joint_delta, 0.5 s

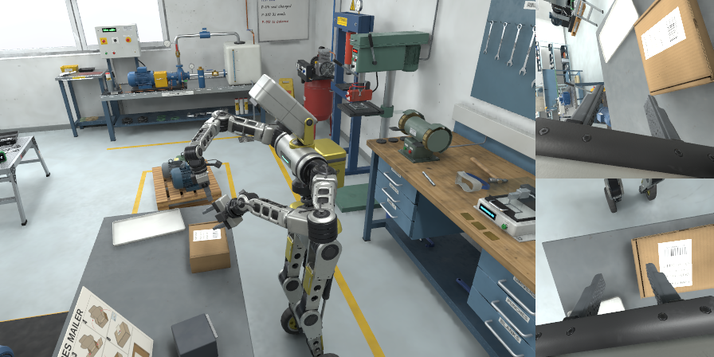R joints 107 35 -107 97 114 -87 61, 417 -138 204, -21 2 -98, 6 100 1, 60. L joints 94 68 -98 129 68 -33 116, 451 123 244, 55 -60 -58, -39 42 -82, 59. Torso joints 488. Base. Camera 588 1305 1007, -26 -85 -46, -95 31 -3

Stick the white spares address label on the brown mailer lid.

R529534490511510477468500 L501500501501501498501500 T499 B500500500
